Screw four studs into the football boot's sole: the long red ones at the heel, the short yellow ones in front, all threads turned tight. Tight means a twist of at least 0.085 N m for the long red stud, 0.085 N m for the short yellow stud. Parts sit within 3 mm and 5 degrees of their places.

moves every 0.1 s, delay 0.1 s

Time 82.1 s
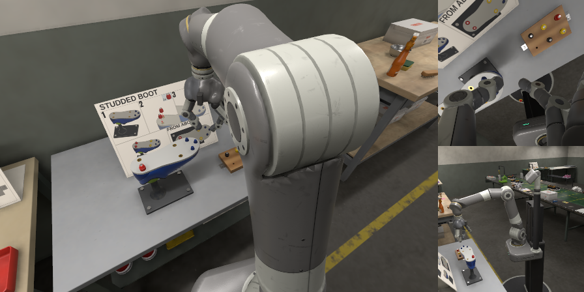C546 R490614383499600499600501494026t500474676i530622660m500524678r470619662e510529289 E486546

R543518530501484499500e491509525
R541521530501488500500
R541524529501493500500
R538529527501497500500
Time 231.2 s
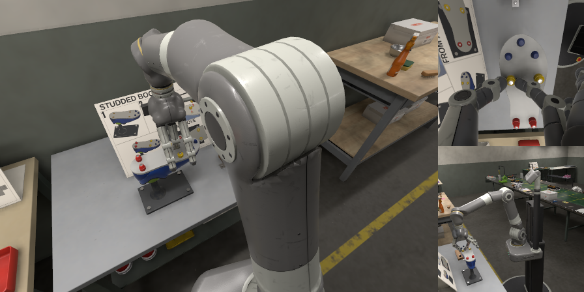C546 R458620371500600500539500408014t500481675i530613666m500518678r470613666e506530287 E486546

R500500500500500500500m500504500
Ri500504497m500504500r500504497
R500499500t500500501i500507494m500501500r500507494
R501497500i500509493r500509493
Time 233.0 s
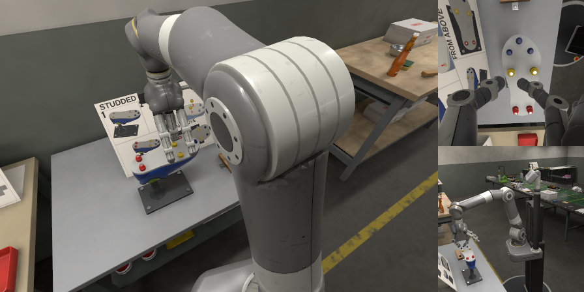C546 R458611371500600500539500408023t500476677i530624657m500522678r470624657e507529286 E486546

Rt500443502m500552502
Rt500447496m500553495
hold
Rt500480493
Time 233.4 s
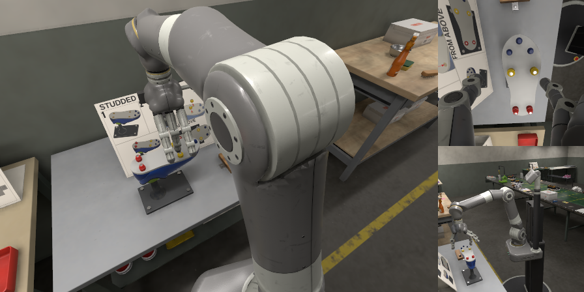C546 R458611371500600500539500408137t500420681i530624657m500581681r470624657e507529286 E486546

Rt500490496
hold
R500500500500495500500t500504499m500494499
R500501500500483500500t500511500m500488500
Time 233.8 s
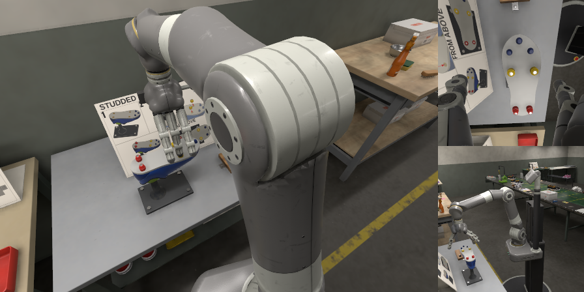C546 R458611371500600500540500408152t500408676i530624657m500590678r470624657e507529286 E486546

R500502500500470500500t500511500m500489500
R501502500500460500500t500510499m500489499
R501502500500454500500t500508499m500490499r500501500
R500502499500452500500t500507500m500489500
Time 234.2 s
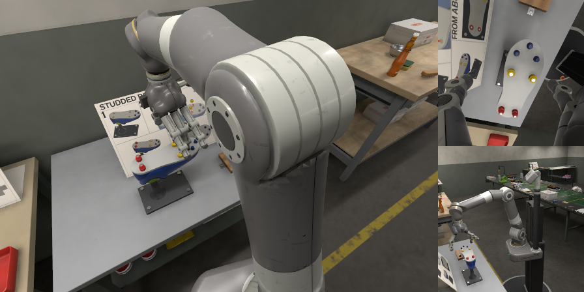C546 R459612371500600500580500440129t500421676i530624657m500574678r470624657e508529286 E486546

R500502500500452500500t500506500m500488500
R500502500500452500500t500507500m500487500
R500502500500451500500t500508500m500488500
R500502500500451500500t500508499m500488500
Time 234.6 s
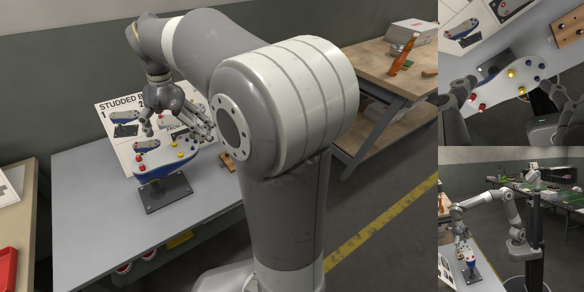C546 R458613371500600500599500512107t500429676i530624657m500559678r470624658e509529287 E486546

R501502500500452500500t500508499m500488498
R501502500500452501500t500509500m500488494
R500502500500452500500t500509500m500488488
R500502500500452500500t500510500m500487484
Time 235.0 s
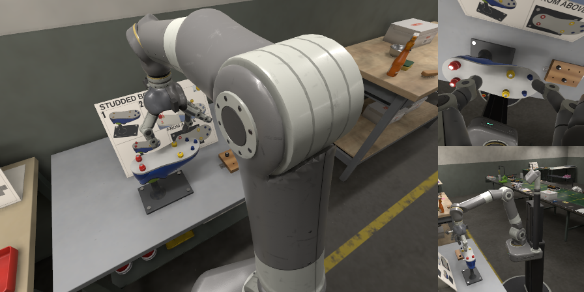C546 R459614371500600500564500577082t500438676i530624657m500544674r470624658e510529287 E486546

R500502500499456500500t500510500m500489489
R500502500500465500500t500510499m500490494
R500502500500477500500t500512492m500491499
R500501500500490500500t500512487m500494499
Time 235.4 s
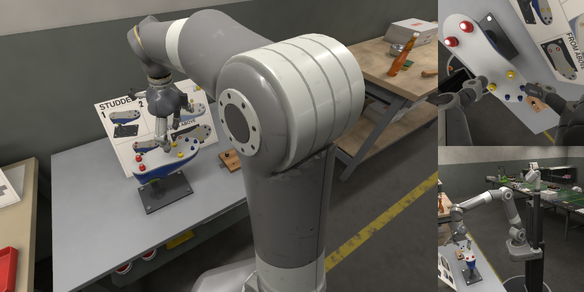C546 R458615370500600500507500600056t500450675i530624657m500530661r470624658e510529288 E486546

R500502500500498500500t500512484m500495500
R500502500t500511489
R500502500t500509494m500498500
R501502500t500507498
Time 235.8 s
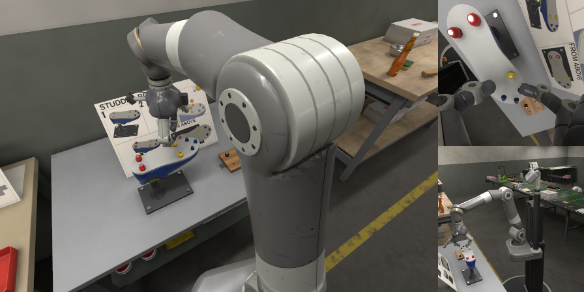C546 R458615371500600500502500600034t500466659i530624657m500524660r470624658e510529288 E486546

R501502500t500505500
R500502500t500505501
R500502500t500504500m500498499
Rt500501500m500499500
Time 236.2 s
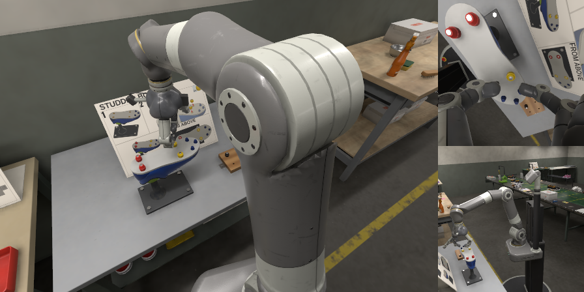C546 R458617371500600500503500600028t500472658i530624657m500523660r470624658e510529288 E486546

Rt500501499m500497499
Rt500502500m500501500
hold
R500503500t500501500
R500511499
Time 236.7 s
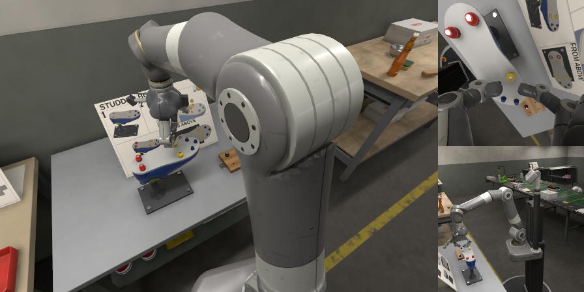C546 R458617371500600500503500600025t500475658i530624657m500523660r470624658e510529289 E486546

R500517499
R500517500
R500515500
R500511500
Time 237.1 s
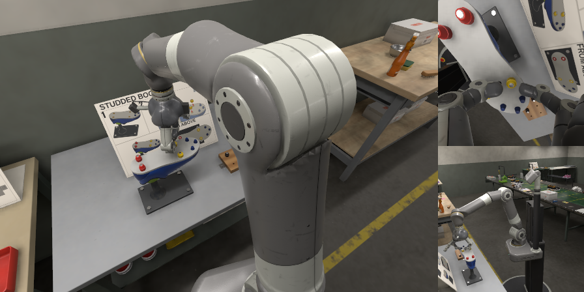C546 R458624370500600500503500600025t500475658i530624657m500523660r470624658e509530290 E486546

R500507500
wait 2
Rt500502500m500498500
Rt500505500m500495500
hold
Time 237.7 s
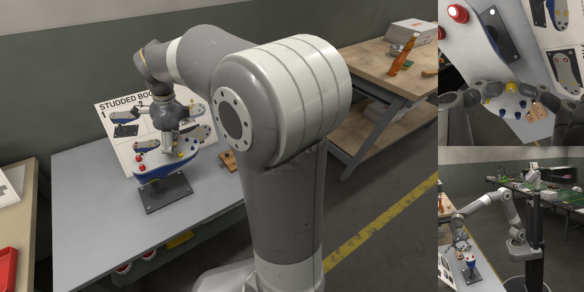C546 R458626370500600500503500600023t500475658i530624657m500522660r470624658e509530290 E486546

Rt500504500m500495500
Rt500503500m500501500
Rt500503500m500501500
Rt500503498i500498502m500491496r500499500
Rt500509494i500493506m500480490r500497503
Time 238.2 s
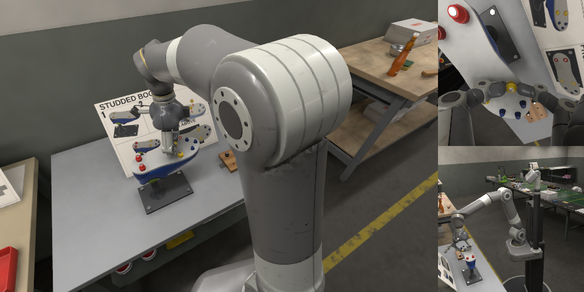C546 R458626370500600500503500600016t500480658i530624657m500520660r470624658e509530290 E486546

Rt500515490i500493506m500472482r500493505
Ri500492506m500473483r500493506
Rt500516491i500492506m500472483r500492506
Ri500492506r500492505
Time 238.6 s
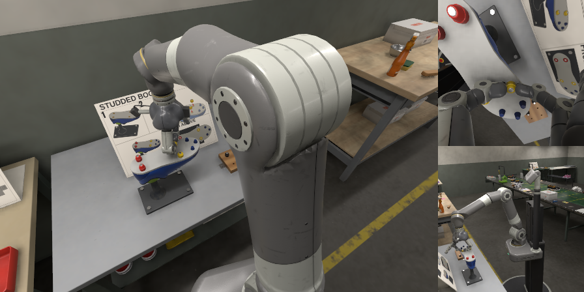C546 R458626370500600500503500600012t500482657i530616664m500517659r470616665e509530290 E486546

Rt500516490i500492505r500492505
Ri500492505m500472482r500492505
R501501499500506500500i500492505r500492505
R501501499500514500500i500492505r500492504
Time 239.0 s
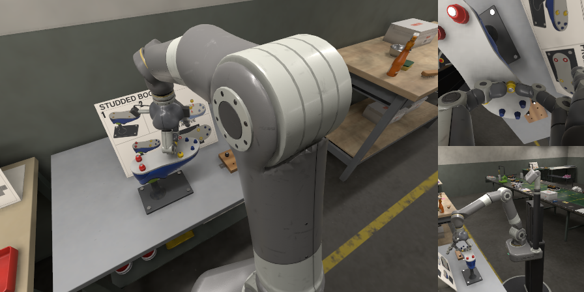C546 R458626371500600500504500600012t500482657i530606671m500517660r470606671e509530290 E486546

R501500499500518500500
R500500499500518500500
R500501499500518500500i500498501r500496502
R500501499500518500500
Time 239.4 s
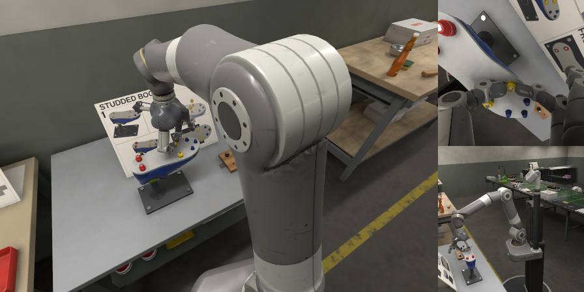C546 R458626371500600500530500596011t500482657i530600675m500516660r470599675e509530290 E486546

R500500499500519500500
R500500499500518500500
R500500499500512500500
hold
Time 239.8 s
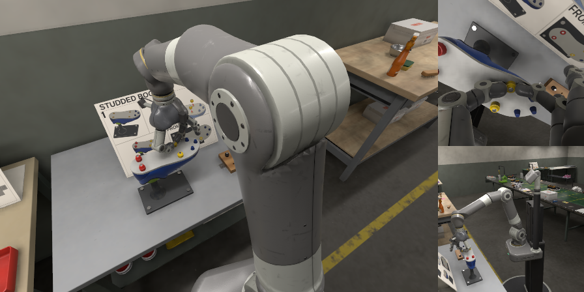C546 R458626371500600500553500585011t500482657i530599675m500516660r470595676e508530289 E486546

hold
Rt500514492i500499500m500476485r500499500
R500499499t500506497m500489495
R500497499t500499500i500501500m500500501r500501500
R500495499t500498500i500501500m500502500r500501500
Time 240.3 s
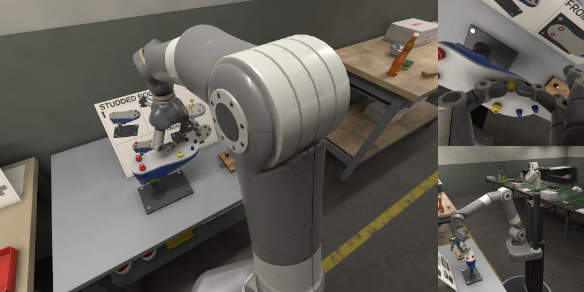C546 R458626370500600500555500584012t500481657i530598675m500517660r470594676e508530289 E486546

R501493499500501500500t500496500m500503499
R500491500t500495500m500504499
R500487500i500510494m500504500r500512494
R500484500500501500500t500496500i500518488m500503500r500517490
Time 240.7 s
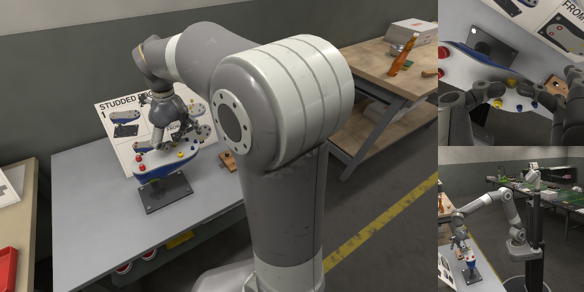C546 R459622370500600500555500583019t500478657i530599675m500520660r470596676e509529289 E486546

R501483498500505500500t500498501i500519487m500502500r500516490
R503485496500511500500i500514490r500514490
R506487489500522500500i500509492r500513490
R510490482499533500500i500505495r500510492
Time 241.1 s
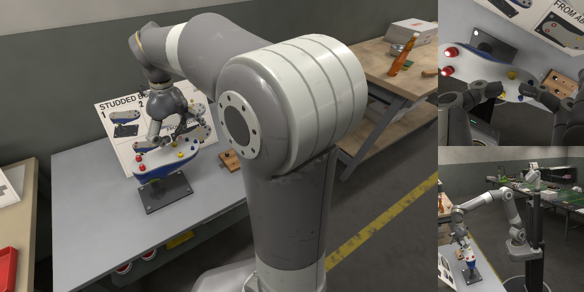C546 R460615369500600500566500575024t500475658i530620661m500523660r470616664e512528285 E486546

R513499478499540500500i500503497r500506495
R513509479500542500500i500503497
R508514485500536500500i500503497
R504515493500528500500i500503497r500501499
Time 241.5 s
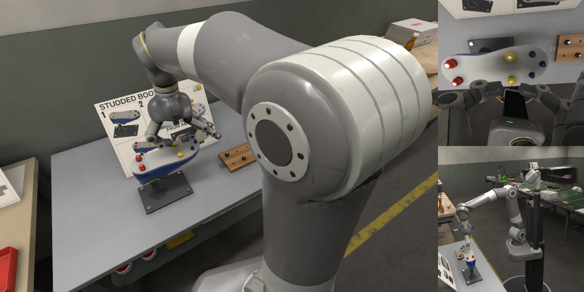C546 R464616360499600500597500524024t500475658i530620661m500523660r470624658e517526278 E486546

R502510498499516500500i500503497
Ri500506494
hold
Ri500507494
